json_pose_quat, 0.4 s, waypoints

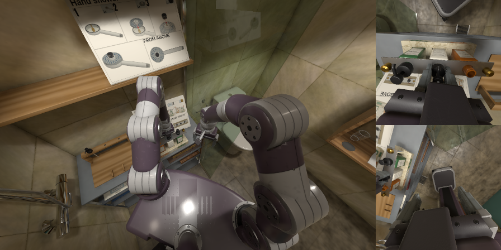R 347 55 353, 0 0 -100, 0 -100 0, 94. L 390 316 169, 1 0 -100, -70 72 0, 32. Base. Camera 11 27 961, 54 20 -82, 35 -94 0
{"right": {"position": [0.347, 0.055, 0.353], "rotation": [0.001, 1.000, 0.000, -0.001], "gripper": 0.094}, "left": {"position": [0.390, 0.316, 0.169], "rotation": [0.003, -0.376, 0.926, 0.000], "gripper": 0.032}, "base": [0.000, 0.000, 0.000]}

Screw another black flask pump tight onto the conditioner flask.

{"right": {"position": [0.346, 0.055, 0.353], "rotation": [0.001, 1.000, 0.000, 0.000]}, "left": {"position": [0.389, 0.316, 0.168], "rotation": [0.003, -0.374, 0.927, -0.001], "gripper": 0.045}}
